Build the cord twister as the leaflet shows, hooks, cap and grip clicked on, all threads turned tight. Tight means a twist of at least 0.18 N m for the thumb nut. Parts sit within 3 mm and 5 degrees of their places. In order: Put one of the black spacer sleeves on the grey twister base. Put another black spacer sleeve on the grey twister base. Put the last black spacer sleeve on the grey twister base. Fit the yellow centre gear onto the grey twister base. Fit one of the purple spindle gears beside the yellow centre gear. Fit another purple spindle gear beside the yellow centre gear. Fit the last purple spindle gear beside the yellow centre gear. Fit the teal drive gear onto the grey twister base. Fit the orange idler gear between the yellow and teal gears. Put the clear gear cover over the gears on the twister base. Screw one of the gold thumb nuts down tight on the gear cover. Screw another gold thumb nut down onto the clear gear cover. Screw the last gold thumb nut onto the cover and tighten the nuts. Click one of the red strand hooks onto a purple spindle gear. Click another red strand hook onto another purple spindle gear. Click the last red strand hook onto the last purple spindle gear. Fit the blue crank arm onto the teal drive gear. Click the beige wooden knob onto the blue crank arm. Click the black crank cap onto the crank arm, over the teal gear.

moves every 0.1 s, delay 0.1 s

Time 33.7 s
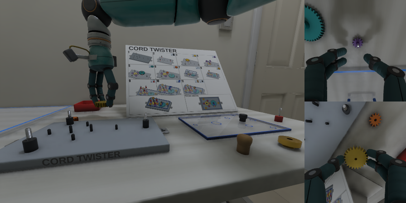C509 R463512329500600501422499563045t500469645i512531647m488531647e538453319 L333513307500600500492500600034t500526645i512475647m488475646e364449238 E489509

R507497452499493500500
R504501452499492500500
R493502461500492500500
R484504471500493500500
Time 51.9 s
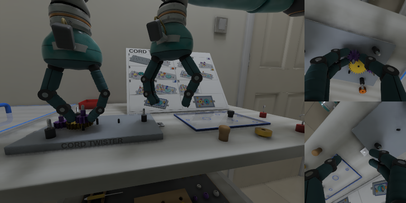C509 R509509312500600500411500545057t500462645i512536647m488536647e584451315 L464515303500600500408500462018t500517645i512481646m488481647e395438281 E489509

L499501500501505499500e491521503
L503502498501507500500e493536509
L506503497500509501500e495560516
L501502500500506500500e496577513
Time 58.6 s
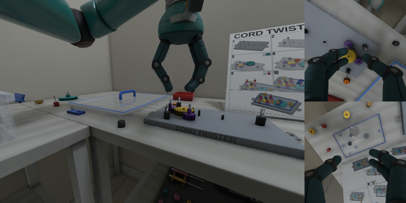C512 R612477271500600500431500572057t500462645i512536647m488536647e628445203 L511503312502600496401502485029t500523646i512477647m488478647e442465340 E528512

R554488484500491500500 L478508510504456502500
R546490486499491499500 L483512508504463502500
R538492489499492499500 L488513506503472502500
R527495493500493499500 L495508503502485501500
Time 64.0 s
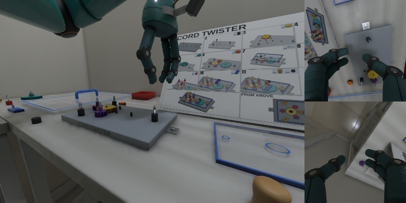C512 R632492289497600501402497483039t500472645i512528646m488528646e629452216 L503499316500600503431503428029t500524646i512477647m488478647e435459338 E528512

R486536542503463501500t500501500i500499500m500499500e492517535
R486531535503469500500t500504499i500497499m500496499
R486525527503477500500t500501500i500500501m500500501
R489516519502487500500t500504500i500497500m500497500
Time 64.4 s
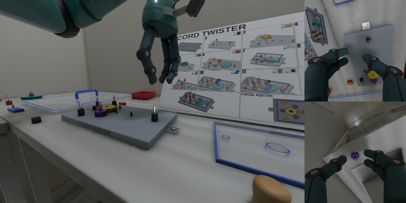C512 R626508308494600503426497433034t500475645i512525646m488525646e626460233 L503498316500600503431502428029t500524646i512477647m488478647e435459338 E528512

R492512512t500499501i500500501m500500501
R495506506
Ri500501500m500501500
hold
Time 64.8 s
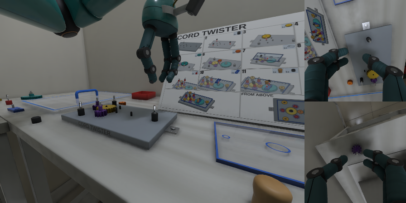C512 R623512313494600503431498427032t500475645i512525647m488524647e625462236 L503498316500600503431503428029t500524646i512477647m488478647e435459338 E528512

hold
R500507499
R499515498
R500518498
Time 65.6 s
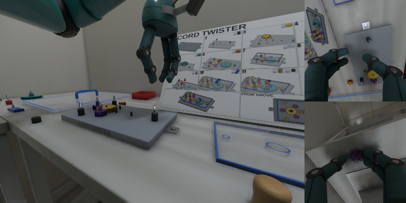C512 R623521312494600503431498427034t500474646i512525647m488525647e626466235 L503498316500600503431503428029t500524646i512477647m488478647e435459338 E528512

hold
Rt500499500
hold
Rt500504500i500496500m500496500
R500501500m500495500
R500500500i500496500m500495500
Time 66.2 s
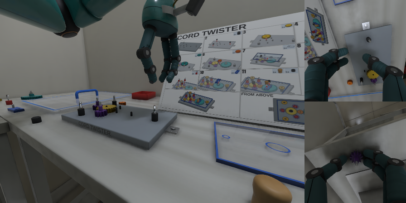C512 R623521312494600504431498427029t500476645i512523646m488522647e626466235 L503498316500600503431503428029t500524646i512477647m488478647e435459338 E528512

Rt500505500i500496500m500495500
Rt500505500i500496500m500495500
Rt500505500i500496500m500495500
Rt500502500i500496500m500495500
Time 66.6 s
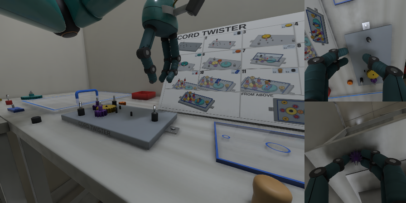C512 R623521312494600503431498427021t500480646i512519646m488518647e626466235 L503498316500600503431503428029t500524646i512477647m488478647e435459338 E528512

Rt500501500i500501500m500499500
R500499500t500504498i500498499m500497498
R500494500t500508497i500496498m500495497
R500487498t500510496i500493498m500493497
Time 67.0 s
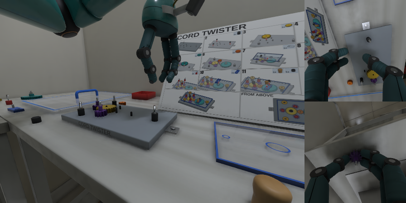C512 R623520312494600503431498427019t500481645i512518646m488517646e626466235 L503498316500600503431503428029t500524646i512477647m488478647e435459338 E528512

R498482487
R496480474t500508497
R495481464m500493498e512484465
R492483460
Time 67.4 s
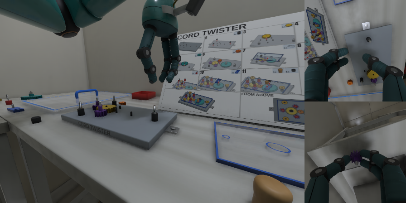C512 R621513302494600504431498427018t500482645i512518646m488517646e629461226 L503498316500600503431503428029t500524646i512477647m488478647e435459338 E528512

R487484460
R481486463
R476488465
R472490467500502501500
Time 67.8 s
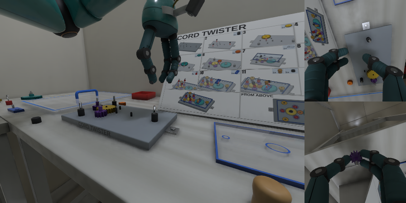C512 R615507288494600504431499427018t500482645i512518646m488517646e631458214 L503499316500600503431503428029t500524646i512477647m488478647e435459338 E528512

R469490468500510501500
R468490471499519501500
R464492479499530501500
R459495488499538502500e499494502
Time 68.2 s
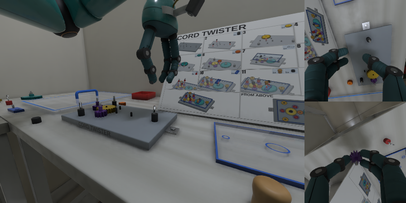C512 R601503275495600505418498442018t500482645i512518646m488517646e631454203 L503499316500600503431503428029t500524646i512477647m488478647e435459338 E528512

R456499499499542502500e499495517
R456502509499543502500
R457504516498543502500
R459505519498543502500
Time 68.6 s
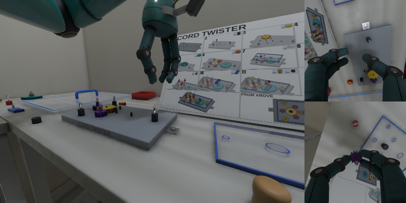C512 R583503275496600506400496500018t500482645i512518646m488517646e630452210 L503499316500600503431503428029t500524646i512477647m488478647e435459338 E528512

R459505521498543501500
R459505521498543501500e483496550
R459505521498543501500
R460505520498543501500
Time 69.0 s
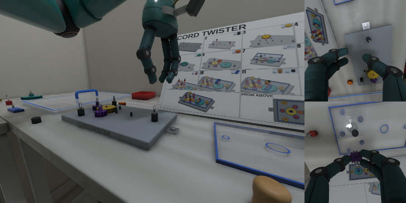C512 R566505284499600504419497558018t500482645i512518646m488517646e625452231 L503499316500600503431503428029t500524646i512477647m488478647e435459338 E528512

R462505518498543501500
R467504517498541500500
R475503513498535500500
R483502508499526501500e486495515
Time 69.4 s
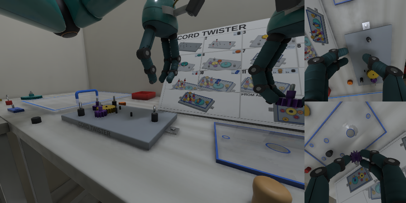C512 R551507291501600501467500594018t500482645i512518646m488517646e615451250 L503499316500600503431503428029t500524646i512477647m488478647e435459338 E528512

R491501504500515501500
hold
hold
hold
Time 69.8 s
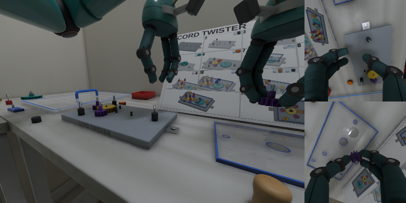C512 R547507293500600500485500599018t500482645i512518646m488517646e611450254 L503498316500600503431503428029t500524646i512477647m488478647e435459338 E528512

L493496505500491500500t500508500i500492500m500492500e488488496
L485492512500480500500t500516500i500484500m500483500e478481492
L475491519500470500500t500523500i500477500m500476500e467485489
L468494525500463500500t500521500i500478500m500478500e462491486
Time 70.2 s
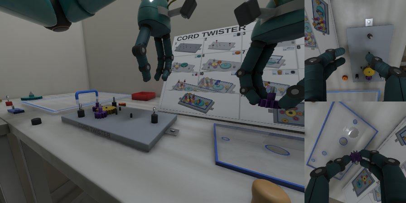C512 R547508293500600500485500599018t500482645i512518646m488517646e611450254 L499497319500600503446503416049t500534646i512468647m488468647e431456337 E528512

L463495530501459499500
L460498531501459500500
L459499531500459500500
L459500532500459500500
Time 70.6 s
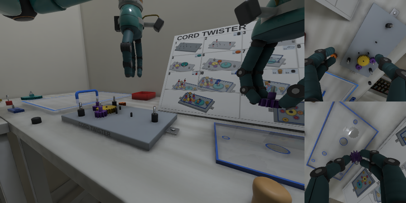C512 R547508293500600500485500599018t500482645i512518646m488517646e611450254 L483495332499600503502503400083t500551646i512450647m488450647e413452330 E528512

L459500532500459500500
L460501532500460500500
L460502532501459500500
L460505531501459500500
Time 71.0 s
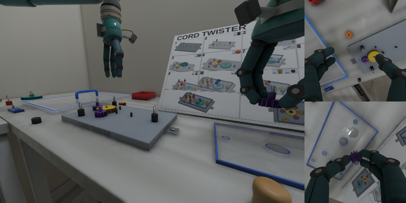C512 R547508293500600500485500599018t500482645i512518646m488517646e611450254 L466495346498600502560502420084t500551646i512450647m488450647e399451320 E528512

L460510530500459499500
L462516529500459499500
L468521524500460500500
L476522519500461500500
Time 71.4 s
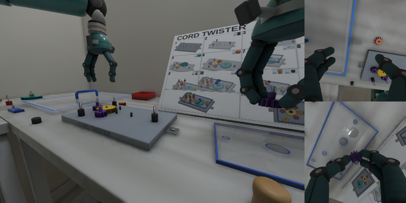C512 R547508293500600500485500599018t500482645i512518646m488517646e611450254 L450500358499600500595501469084t500551646i512450647m488450647e392449313 E528512

L483519513500467500500
L489514508501475500500
L495507504501487500500
L499502501
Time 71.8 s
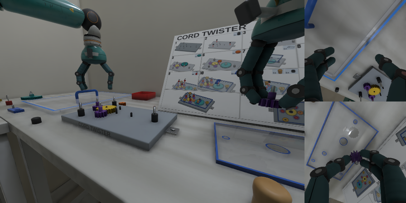C512 R547508293500600500485500599018t500482645i512518646m488517646e611450254 L443508364500600500599500513084t500551646i512450647m488450647e390450311 E528512

L501500500500500500500
L500500500500500500500
L500500500
B498503500
B495508500
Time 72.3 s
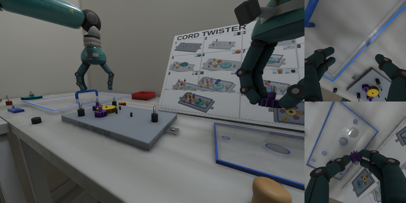C512 R547508293500600500485500599018t500482645i512518646m488517646e611450254 L443508364500600500599500514084t500551646i512450647m488450647e390450311 E528512

B491515500
Rt500507498i500493497 B487520500
B483525499
B481529499
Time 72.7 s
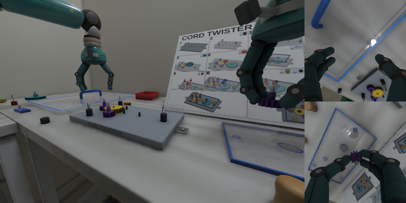C512 R547508293500600500485500599018t500482645i512517646m488517646e611450254 L443508364500600500599500514084t500551646i512450647m488450647e390450311 E528512

B479532499
B478534500
B477536500
B476537499
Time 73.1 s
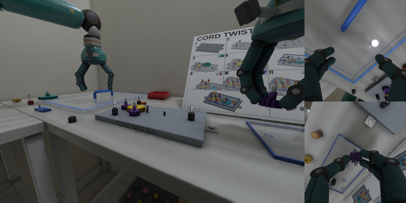C512 R547508293500600500485500599018t500481645i512517645m488516646e609450254 L443508364500600500599500513084t500551646i512450647m488450647e387450311 E528512

Ri500495498 B477536499
B478534499
B480531500
B482528500
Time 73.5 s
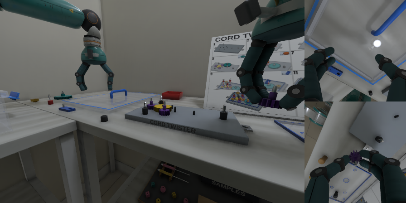C512 R547508293500600500485500599018t500481645i512517645m488516646e609450254 L443508364500600500599500513084t500551646i512450647m488450647e388450311 E528512

B485524500
B488519499
B491513500
B495507500
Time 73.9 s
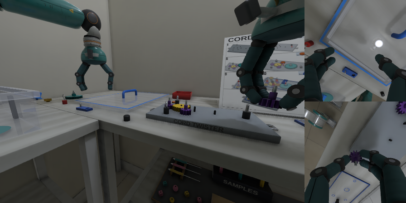C512 R547508293500600500485500599018t500481645i512517645m488516646e612450254 L443508364500600500599500513084t500551646i512450647m488450647e390450311 E528512

hold
hold
R497496508 L494496505
R492491516 L485492511
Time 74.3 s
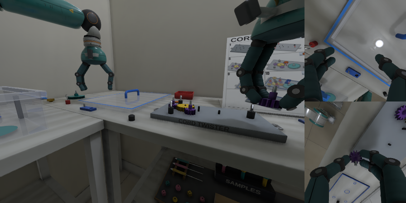C512 R547508293500600500485500599018t500481645i512517645m488516646e610450255 L443508364500600500599500513084t500551646i512450647m488450647e390450311 E528512

R487490527 L474491518
R484493536500501500500 L467493523
R482498540 L464496525
R482501540 L464498526
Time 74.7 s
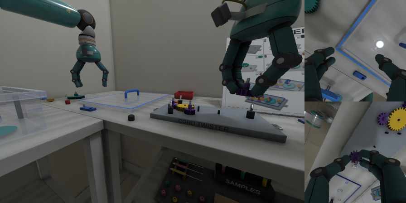C512 R541504306500600500486500599018t500481645i512517645m488516646e601450264 L432504372500600500599500514084t500551646i512450647m488450647e389450311 E528512

R483505539 L464500525
R483510538501501500500 L463500525
R485516534e472508518 L464501525
R488519529500501500500e475509515 L465503526501500501500
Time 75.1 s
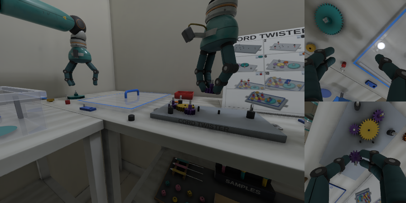C512 R535506321500600500486500599018t500481645i512517645m488516646e591452271 L418504382500600499599500514084t500551646i512450647m488450647e391451313 E528512

R491517520e481509511 L467506524
R494514512501501500500 L470508520
R498508506 L478509515
L486508510
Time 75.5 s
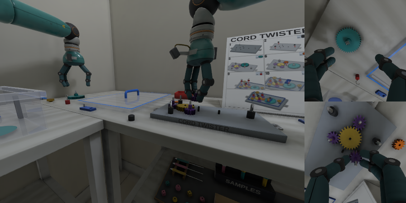C512 R531514330500600500488500599018t500481645i512517645m488516646e583456277 L403507393500600500599500514084t500551646i512450647m488450647e396456319 E528512

L494505505
L498502501
hold
hold
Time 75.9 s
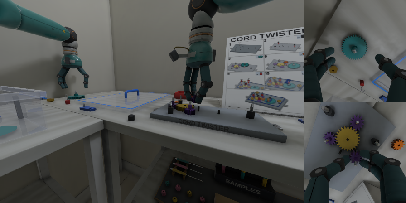C512 R531514331500600500488500599018t500481645i512517645m488516646e583456277 L401509395500600500599500514084t500551646i512450647m488450647e397457320 E528512

Rt500509497i500496499
hold
R498500500500501497500 L499505500
R496501500500502493500 L499515500
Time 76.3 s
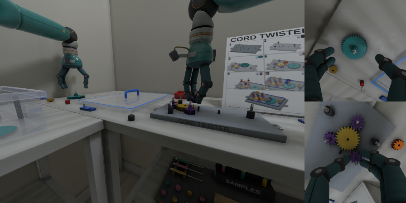C512 R531514331500600500488500599018t500482645i512517646m488516646e583456277 L401509395500600500599500514084t500551646i512450647m488450647e397457320 E528512

R495501500500503493500 L498523500
L499525500
R501502500 L500522500
R501504500 L501516500
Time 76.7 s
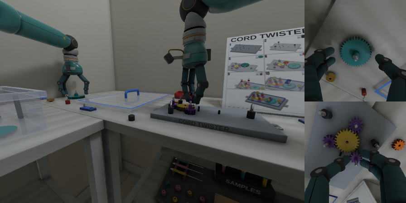C512 R530515331507600500491501600018t500482645i512517646m488516646e579455278 L400518395500600500599500514084t500551646i512450647m488450647e396459320 E528512

R500506500 L500510500
R499508500
R500508500
R500506500
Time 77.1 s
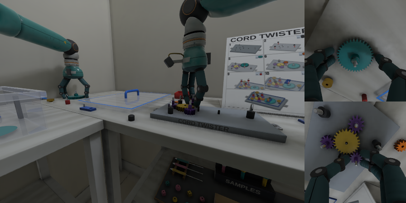C512 R530517331507600500491501600018t500482645i512517646m488516646e579456278 L400522395500600500599500514084t500551646i512450647m488450647e396460320 E528512

hold
R499501500
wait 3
Rt500505498i500497499m500496499 Lt500495500i500504500m500504500
R500499500t500502500i500499500m500499500 L500500500t500494500i500505500
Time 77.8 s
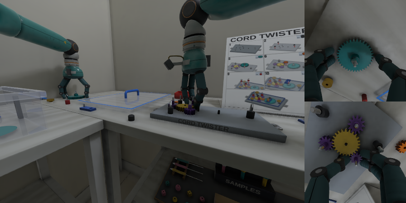C512 R530518331507600500491501600018t500482645i512517646m488516646e579457278 L400522395500600500599500514084t500551646i512449647m488450647e396460320 E528512

Rt500499500i500501500m500501500 Lm500505500
R500498500t500498500i500502500m500502500 Lt500497500i500505500m500505500
R500493500t500497500i500503500m500503500 Li500505500m500505500
R500486500 Li500505500m500505500
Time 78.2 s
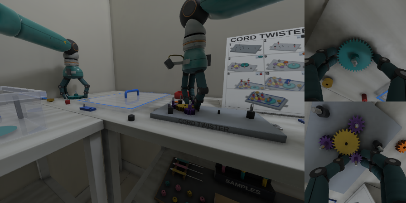C512 R530518331507600500491501600022t500480646i512519646m488519647e579457278 L400522395500600500599500514074t500546646i512455647m488455647e396460320 E528512

R503477499t500498500m500503500 Lt500498500i500505500m500505500
R509470496500499500500 L500500500t500502500i500501500m500505500
R524471487500493500500t500499500e523482487 Lm500501500
R540477478499486499500e538483478 Lt500497500i500502500m500502500
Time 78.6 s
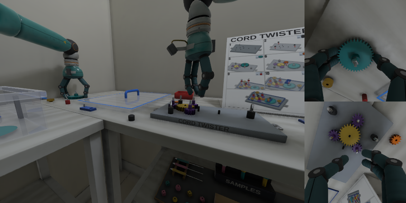C512 R532507329507600500489500599027t500478646i512521646m488521647e580453277 L400522395500600500599500514072t500547646i512457647m488458647e396460320 E528512

R551487472499478500500i500501501 Lt500493500i500505500m500504500
R555495470498473500500 L501499500t500490499i500507499m500507499
R557499470498470500500 L501495500
R557500469498470500500e545503459 L503488498t500491499i500508499m500509499
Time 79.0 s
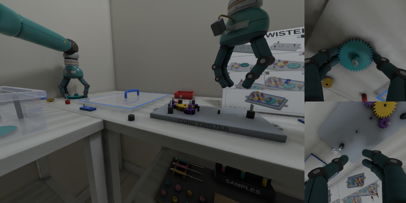C512 R554502317507600502456501590028t500477646i512522647m488522647e599449265 L400521395500600500599500514070t500545646i512459647m488459647e396460320 E528512

R557500469498470500500e541502455 L509479495500499500500
R557500469498469500500e537503452 L517472491500498500500
R557500469498469500500e532504451 L528467486500497500500
R557500469498470500500e528505449 L538466481500496500500
